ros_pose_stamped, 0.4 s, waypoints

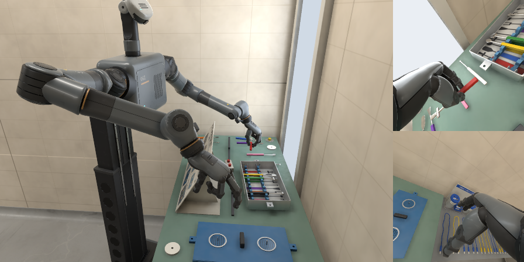R 540 -396 348, 0 1 -100, 100 -9 0, 96, tips 17 -13 122, 29 106 123, 6 107 125, -13 40 66. L 486 450 94, -14 -1 -99, -99 -8 14, 7, tips 17 -34 123, 25 -59 124, 6 -57 124, -13 -42 57. Base. Camera 721 -988 810, -34 85 -40, 93 37 -1
right_pose: {position: {x: 0.5399, y: -0.3963, z: 0.3483}, orientation: {x: -0.737, y: -0.676, z: -0.002, w: 0.004}}
right_gripper: {position: 0.0960}
right_thumb: {thumb_x: 0.0169, thumb_y: -0.0130, thumb_z: 0.1218}
right_index: {index_x: 0.0291, index_y: 0.1060, index_z: 0.1235}
right_middle: {middle_x: 0.0056, middle_y: 0.1070, middle_z: 0.1246}
right_ring: {ring_x: -0.0131, ring_y: 0.0399, ring_z: 0.0664}
left_pose: {position: {x: 0.4855, y: 0.4498, z: 0.0943}, orientation: {x: 0.733, y: -0.677, z: -0.045, w: 0.051}}
left_gripper: {position: 0.0068}
left_thumb: {thumb_x: 0.0170, thumb_y: -0.0344, thumb_z: 0.1230}
left_index: {index_x: 0.0246, index_y: -0.0585, index_z: 0.1241}
left_middle: {middle_x: 0.0056, middle_y: -0.0567, middle_z: 0.1245}
left_ring: {ring_x: -0.0135, ring_y: -0.0420, ring_z: 0.0572}
base: {forward: 0.0000, left: 0.0000, turn_left: 0.000}

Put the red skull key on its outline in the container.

right_pose: {position: {x: 0.5401, y: -0.3965, z: 0.3482}, orientation: {x: -0.737, y: -0.676, z: -0.002, w: 0.004}}
right_thumb: {thumb_x: 0.0168, thumb_y: -0.0127, thumb_z: 0.1219}
right_index: {index_x: 0.0291, index_y: 0.1059, index_z: 0.1235}
right_ring: {ring_x: -0.0130, ring_y: 0.0399, ring_z: 0.0663}
left_pose: {position: {x: 0.4962, y: 0.4089, z: 0.0945}, orientation: {x: 0.528, y: -0.844, z: -0.071, w: 0.054}}
left_gripper: {position: 0.0000}
left_thumb: {thumb_x: 0.0189, thumb_y: -0.0501, thumb_z: 0.1175}
left_index: {index_x: 0.0236, index_y: -0.0508, index_z: 0.1214}
left_middle: {middle_x: 0.0056, middle_y: -0.0479, middle_z: 0.1204}
left_ring: {ring_x: -0.0132, ring_y: -0.0412, ring_z: 0.0579}
base: {forward: 0.0002, left: 0.0000, turn_left: 0.000}
